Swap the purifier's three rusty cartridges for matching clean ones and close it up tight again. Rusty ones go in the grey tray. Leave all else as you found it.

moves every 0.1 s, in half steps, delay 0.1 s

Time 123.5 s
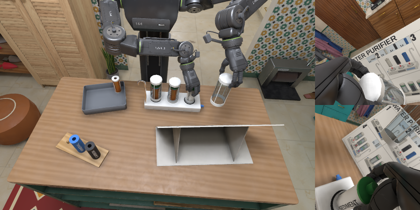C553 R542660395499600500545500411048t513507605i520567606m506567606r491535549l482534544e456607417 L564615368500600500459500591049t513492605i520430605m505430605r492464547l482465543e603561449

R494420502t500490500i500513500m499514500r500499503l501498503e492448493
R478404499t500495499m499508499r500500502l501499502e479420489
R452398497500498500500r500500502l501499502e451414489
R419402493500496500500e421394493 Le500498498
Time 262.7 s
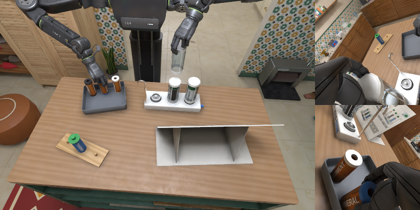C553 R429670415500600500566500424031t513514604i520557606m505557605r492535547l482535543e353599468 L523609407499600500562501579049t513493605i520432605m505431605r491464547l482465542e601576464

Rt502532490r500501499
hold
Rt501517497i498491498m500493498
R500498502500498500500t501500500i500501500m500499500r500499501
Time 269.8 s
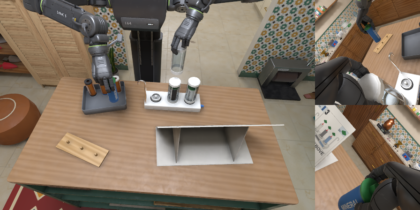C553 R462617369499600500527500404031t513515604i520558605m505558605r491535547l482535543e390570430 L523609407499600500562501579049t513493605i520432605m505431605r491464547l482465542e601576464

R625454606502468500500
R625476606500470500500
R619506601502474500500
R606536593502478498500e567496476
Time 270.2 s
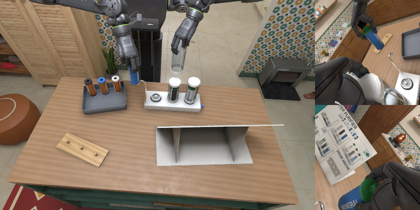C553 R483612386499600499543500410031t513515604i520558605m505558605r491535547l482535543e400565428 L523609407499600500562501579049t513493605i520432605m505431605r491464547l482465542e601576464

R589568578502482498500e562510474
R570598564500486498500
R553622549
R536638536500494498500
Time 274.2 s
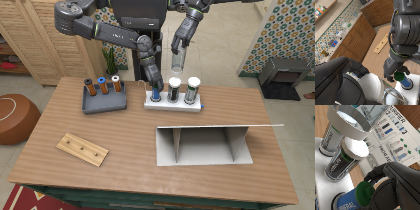C553 R500653399500600500552500415063t512501605i520577606m505576605r492535551l482533546e415582419 L523609407499600500562501579049t513493605i520432605m505431605r491464547l482465542e601576464

R434394500r500500502e428432533
R400404499r500500502l500500501e397442545
R376416498l501500501e376454558 L494498502500498498500
R358430497e366468571 L482502497500482498500
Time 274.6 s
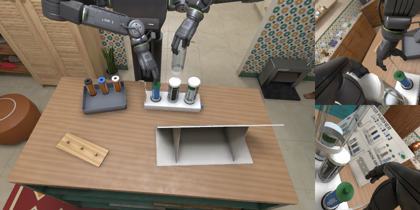C553 R489637398500600500552500415070t512497604i520580606m505580605r492534554l482533549e400572425 L523609407499600500562501579049t513493605i520432605m505431605r491464547l482465542e601576464

R352444498r500499501e365484581 L467506492500462498500
R352462498l500500501e371502585 L443514484500430500500
R358480497e383516586 L420522475500404500500
R382498498500502500500e410522572 L404528472498386500500
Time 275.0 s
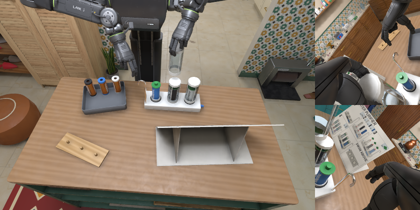C553 R466628397500600500553500415070t512497604i520580606m505580605r492533555l482533550e378571439 L518611405500600501540499592049t513493605i520432605m505431605r491464547l482465542e593564455

R412510498 L400532470498382500500e301356397
R448512499 L414530476496396500500e299374429
R476506502 L439526482496420500500e329410459
L467516492496450500500
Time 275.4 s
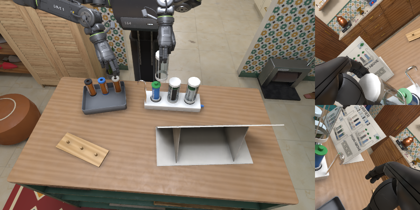C553 R451629396500600500552499415070t512497604i520580606m505580605r492533555l482533550e370574446 L502616400500600501479499598049t513493605i520432605m505431605r491464547l482465542e563543442

R502498504500500502500 L488506499
L500500502498492500500
L502500502
hold
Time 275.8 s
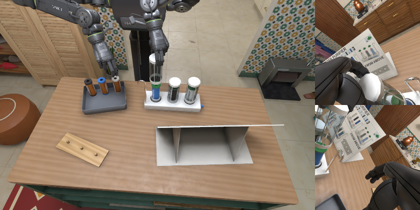C553 R451629397500600500552500414070t512497604i520580606m505580605r492533555l482533550e370574446 L499618399500600500464500593049t513493605i520432605m505431605r491464547l482465542e557540441

hold
hold
L500498502
R504500504
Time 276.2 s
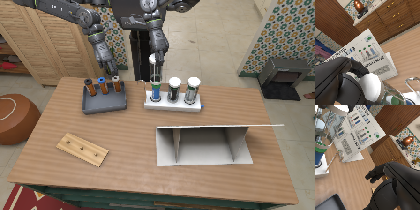C553 R451629397500600500552500414070t512497604i520580606m505580605r492533555l482533550e370574446 L499618399500600500464500593049t513493605i520432605m505431605r491464547l482465542e556540441

hold
hold
hold
hold
L502512502
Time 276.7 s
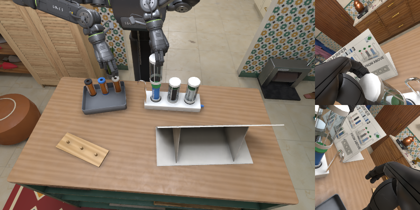C553 R451629397500600500552500415070t512497604i520580606m505580605r492533555l482533550e370574446 L499618399500600500464500593049t513493605i520432605m505431605r491464547l482465542e556540441

L502526502
L502540502
L500548502
L500558502
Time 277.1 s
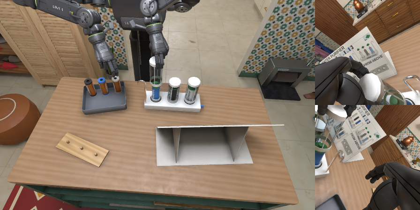C553 R451629397500600500552500414070t512497604i520580606m505580605r492533555l482533550e370574446 L499623399500600500464500593049t513493605i520432605m505431605r491464547l482465542e555542438

L500570502e476526464
L500584502e469534456
L500594502e467542450
L500588504e469544452
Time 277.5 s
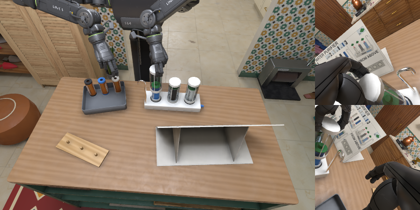C553 R451629397500600500552500414070t512497604i520580606m505580605r492533555l482533550e370574446 L499637399500600500464500593049t513493605i520432605m505431605r491464547l482465542e551547431

L502572504e475540460
L502552504500506502500e486530473
L502534504500512502500e499522484
L502518502500524500500e514514495
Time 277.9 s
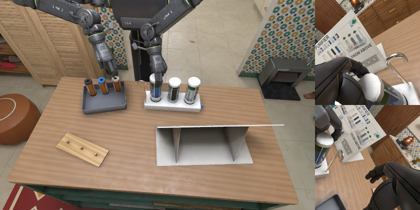C553 R451629397500600500552500415070t512497604i520580606m505580605r492533555l482533550e370573446 L499647399499600500466500594049t513493605i520432605m505431605r491464547l482465542e548553425

L502508502500534500500e538520498
L500502502500544500500e562534500
L500498502500546500500e576544499
L500498502498536500500
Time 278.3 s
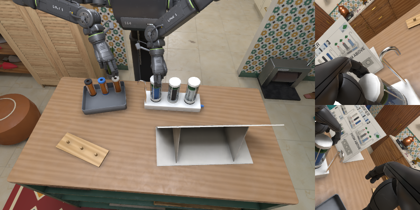C553 R451629397500600500552500415070t512497604i520580606m505580605r492533555l482533550e370574446 L499648399500600500487500599049t513493605i520431605m505431605r491464547l482465542e556557425

hold
hold
hold
hold
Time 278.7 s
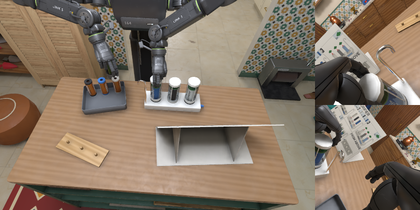C553 R451629397500600500552500414070t512497604i520580606m505580605r492533555l482533550e370573446 L499648399500600500496500600049t514493605i520432605m505431605r491464547l482465542e560560426

hold
L500500504500526502500e543528507
L500500506502556502500e583562517
L500500506502592500500e622592532
L502500506500614500500e629604546
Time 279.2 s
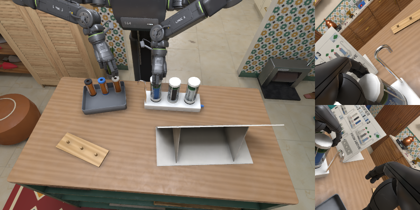C553 R451629397500600500552500414070t512497604i520580606m505580605r492533555l482533550e370574446 L499648399499600501514499599049t513493605i519431605m505430605r491464547l482465542e570567428

L504500506500626500500e608586551
L504502506500630502500
L502500504500624502500e534518526
L500500502498614504500e516532507
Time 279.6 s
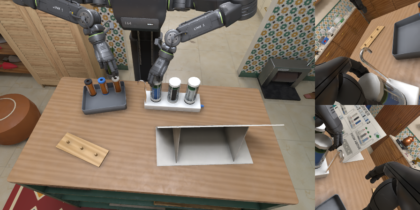C553 R451629397500600500552500414070t512497604i520580606m505580605r492533555l482533550e370574446 L499648399501600502575498566049t513491605i520430605m505429605r491464547l482465542e584576435

L500500500498608504500e514570493
L500498502500604504500
L500498502502594504500
L498498502502566504500t501470493i497519497m501518496
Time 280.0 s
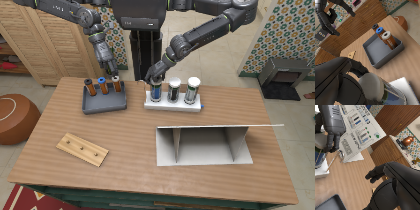C553 R452629397500600500552500414070t512497604i520580606m505580605r492533555l482533550e370574446 L500648399501600500599499512049t515492605i520430605m505430605r491464547l482465542e585586433

hold
hold
Lt499469493m500517496
hold
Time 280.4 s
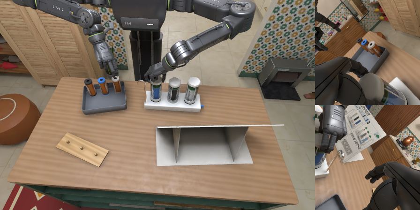C553 R451629397500600500552500415070t512497604i520580606m505580605r492533555l482533550e370574446 L499648399499600501600501490049t515493605i519431605m506431605r491464547l482465542e584588432

Rt500499500i500502499m500502500 Lt498471494i499516498m500514497
R500498504500488500500 Lt499487499i500507500m500507499
R498496506500470500500i500502500 Lt501500500i500499500m501500500
R499494510500440500500 Lt501501500m500499500
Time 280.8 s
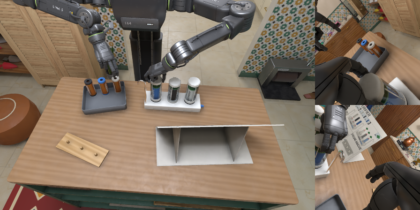C553 R452629397500600500555500416073t512497604i520582605m505582605r492533555l482533550e370574446 L499648399499600501600501490050t515493605i519430605m505430605r491464547l482465542e584588432

R497492512500412500500 L500498502500498498500t500502500i499498500m500499500
R497492512500390500500 L502482504t500502500i499498500m500498500
R497492512500376498500 L500462504t500503500i499496500m500496500
R499494512500370498500 L500432502t499508500i500491500m500490500r500501504l500501503
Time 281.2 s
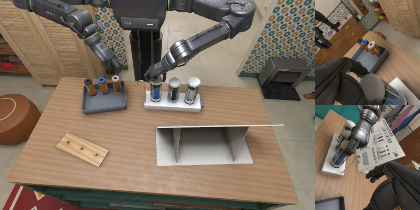C553 R451628399498600500592502460073t512496604i520582606m505582605r492533555l482533550e367579447 L499646399500600501600500491057t516496605i518427605m506427605r491464547l482465542e584587432

R499494512502366496500e533542450 L500410502t498509500i501490500m500490500r500501503
R499496514502364496500e550532439 L498412502500486500500t498506500r500502506l500502505
R501496514502364498500e564506436 L496432504500464500500t498502500r500500503l500501502
R501500516502368498500e580462439 L494460504500434500500i501500500r500500503
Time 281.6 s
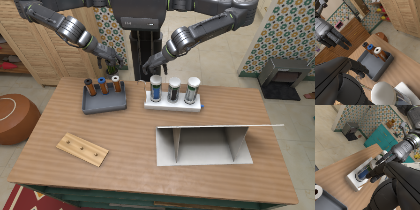C553 R450628400499600499594501534073t512496604i520582606m505582605r492533555l482533550e373585438 L499633399500600500600500498075t514505605i519417605m506417605r492466552l481467547e585582434

R503502518502372500500e605390451 L492480505500410500500r500500502l501500501
R501504516502390500500e624348470 L492492507500392502500
R497504512500414500500e631346487 L490498507500380502500r500500502
R492504507498446500500e606386499 L490502507498374502500r500500501l500500501
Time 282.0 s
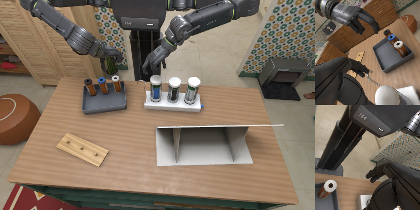C553 R451629403501600500554499584073t512496604i520582606m505582605r492533555l482533550e391565432 L498631400501600502586498552074t513504605i520418606m506417605r492466554l482467548e586573438

R492500503498472502500e566436502 L486504505496370502500l500500501
Re532474500 L484508503496370502500r500501501l500500501
L484510501496370500500l500500502e396454441
L484512503496372500500e366428447
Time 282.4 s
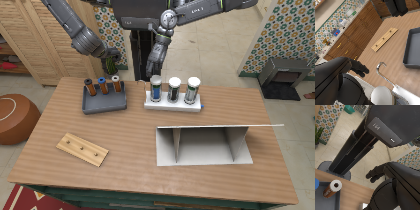C553 R450629403500600500543500590073t512496604i520582606m505582605r492533555l482533550e399558433 L497632400499600502538499593074t513504605i520418606m506417605r492466555l482467549e580567435

L486514503496376498500e337404465
L490516505496392498500e337402485
L492518505498414496500e356418499
L496514504498442496500e396446507
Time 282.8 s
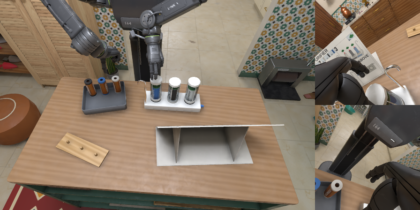C553 R450629403500600500543500590073t512496604i520582606m505582605r492533555l482533550e399557433 L494635400499600500467500594074t513504605i520418606m506417605r492467556l482467550e551551428

Le438472506
R502500502
L502500502
hold
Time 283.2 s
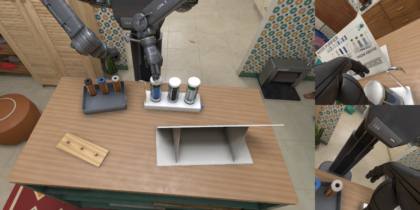C553 R450629403500600500543500590073t512496604i520582606m505582605r492533555l482533550e399557433 L494636400500600499455500589074t513504605i520418606m506417605r492467556l482467550e544547429

L500498502500500500500
B500501500
B500508500
B500521500
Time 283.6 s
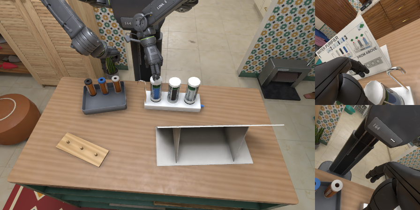C553 R450629403500600500543500590073t512496604i520582606m505582605r492533555l482533550e399557433 L494636400500600499455500589074t513504605i520418606m506417605r492467556l482467550e544547429

R506498502500500500500 B501535499
B501547499
B501556500
B500560500
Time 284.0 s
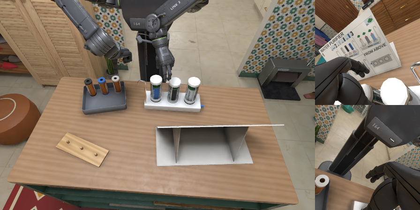C553 R469629401500600500543500590073t512496604i520582606m505582605r492533555l482533550e419557431 L513636399500600499455500589074t513504605i520418606m506417605r492467556l482467550e563547428

B501561499
B501558499
B501551499
R498500502 B500540500
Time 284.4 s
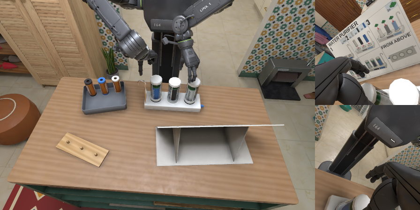C553 R493629400500600500543500590073t512496604i520582606m505582605r492533555l482533550e442557430 L537636397499600499455500589074t513504605i520418606m506417605r492467556l482467550e587547425

B500527500
B500513500
hold
hold
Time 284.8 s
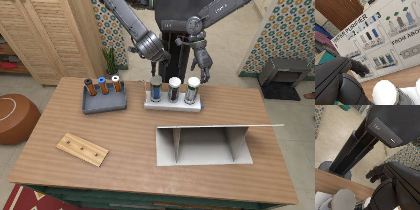C553 R501629399500600500543500590073t512496604i520582606m505582605r492533555l482533550e449557429 L545636396500600499455500589074t513504605i520418606m506417605r492467556l482467550e593547425

hold
hold
hold
hold
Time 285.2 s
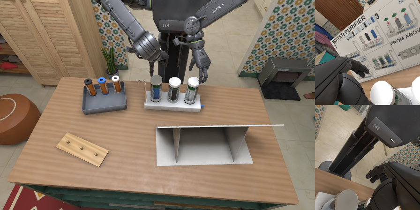C553 R500629399500600500543500590073t512496604i520582606m505582605r492533555l482533550e449557429 L544636396500600499455500589074t513504605i520418606m506417605r492467556l482467550e594547425

hold
hold
R496518502500488500500t500505500i500496500m500495500e522498493 L496520502500486500500t500497500i500504500m500504500e469504492
R496540502500476500500e535502484 L496544504500474500500t500496500m500505500e448514479
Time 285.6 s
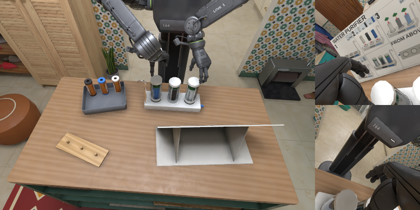C553 R500630399500600500542500591072t512497604i520582606m505581605r492533555l482533550e449557429 L544637396500600499454500589073t513504605i520419606m506418605r492467556l482467550e593547425

R496568502500476500500t500505500i500496500m500495500e526528472 L496564504500474500500i500504500
R498586500500482500500t500503500i500496500m500497500e506556466 L498568502t500497500i500504500m500505500
R498586500t500504500i500499500m500498500e488572467 L498550502t500497500
R500574502t501515500i500494500m500493500r500501498l500500499e484568473 Lt500497500
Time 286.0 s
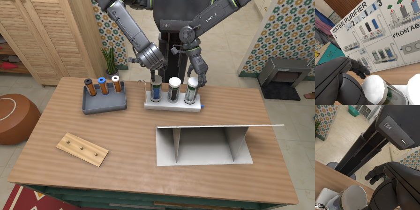C553 R499640399500600500532500595062t512502604i520577606m505576605r492533555l482533550e452561426 L543646396500600500444500583064t513500605i520424606m506423605r492467556l482467550e586551421

R500548504t500502500i500500499m500499500r500501500l500499500e487546485 L500508504t500501500i500499500
Rt500498500i500499500e493526492 Lt500493500i500504500m500504499r500500499l500500499
Rt500495500m501502500r500500501l500500501 Lt499500500i500501500m499500500r500499500l501500500
Rt500496500 Lt500493500i500503500m500503500r500500499
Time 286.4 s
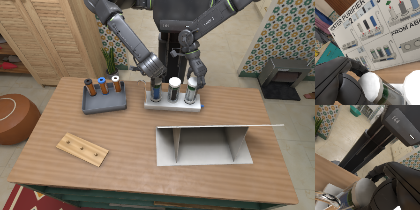C553 R499648399500600500531500595058t512505605i520575605m505575605r492534555l482532550e450569423 L543648397500600500444500583056t513495605i520426606m505426605r492466555l482467550e584553420

Rt500499500 Lt500501500i500498500m500498501r500500501
Lm500499500
Rt500504500i500496500m500495500 Lt500499500i500504500m500505500
Rt500504500e496508498 Li500504500m500505500
Rt500504500m500495500 Lm500505500r500500499
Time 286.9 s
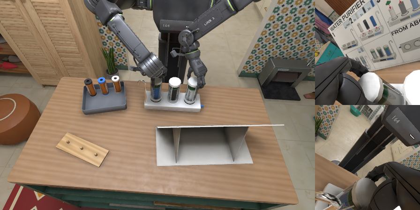C553 R499648399500600500531500595054t513505605i520572606m506573605r492534555l482533550e450570423 L543648397500600500444500583054t513494605i520428606m505428606r492466556l483467550e584553420

R500498502500502500500t500504500i500496500m499500500e492516497 L500500502500502500500i500498500m500499500
R500498502t500499500i500496500e490516499 Lt500496500i500502500m500503499
Rt500505500i500498500m500497500l501500499 Lt501484498i499509499m500509498r500500498l500500498
R500498502500514500500t501518498i499493499m500490498r500500498l501500498e482518501 L500498502500514500500t501472495i499515498m500516496r500500497
